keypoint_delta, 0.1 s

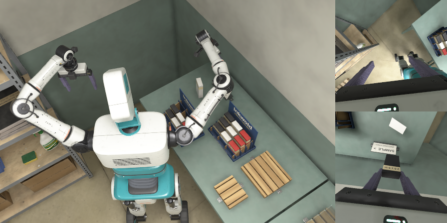R 176 1453 1268, 36 91 22, -51 0 86, 63. L -548 1305 990, 0 100 0, 100 0 2, 128. Base. Camera 1716, -7 84 53, 100 8 0

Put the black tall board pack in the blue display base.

R465473468493500507504500490 L500500500500500500500500500 B500500500
